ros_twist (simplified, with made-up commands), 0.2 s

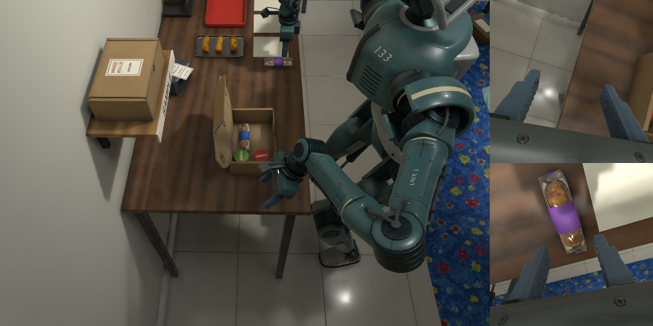R 264 -405 79, 1 0 -100, -17 -99 -1, 50. L 399 234 146, 47 0 -88, 0 -100 0, 68. Base. Camera 472 731 1078, -2 -54 -84, -100 6 -2

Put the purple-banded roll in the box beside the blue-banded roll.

right_twist: {linear: {x: 0.031, y: 0.005, z: -0.083}, angular: {x: 0.00, y: 0.00, z: 0.15}}
right_gripper: {position: 0.050}
left_twist: {linear: {x: 0.000, y: 0.000, z: 0.000}, angular: {x: 0.00, y: 0.00, z: 0.00}}
left_gripper: {position: 0.068}
cmd_vel: {linear: {x: 0.000, y: 0.000}, angular: {z: 0.00}}
